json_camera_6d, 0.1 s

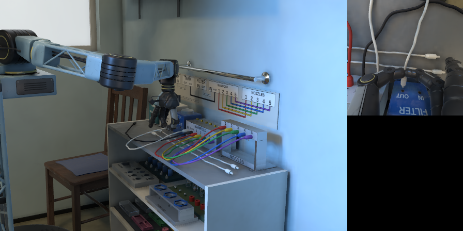R -26 61 1861, 0 98 21, -55 -18 82, 0, tips 0 -11 158, 30 106 171, 0 7 160, -30 94 177. Camera 491, 0 -98 -21
{"arm": {"position": [-0.026, 0.061, 1.861], "rotation": [-0.837, 0.114, -0.535, -0.547, -0.179, 0.818], "gripper": 0.000, "thumb": [0.000, -0.011, 0.158], "index": [0.030, 0.106, 0.171], "middle": [0.000, 0.007, 0.160], "ring": [-0.030, 0.094, 0.177]}}

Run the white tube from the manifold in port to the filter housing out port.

{"arm": {"position": [-0.022, 0.060, 1.863], "rotation": [-0.837, 0.114, -0.535, -0.547, -0.179, 0.818], "gripper": 0.000, "thumb": [0.000, -0.002, 0.153], "index": [0.030, 0.102, 0.173], "middle": [0.000, -0.007, 0.151], "ring": [-0.030, 0.094, 0.176]}}
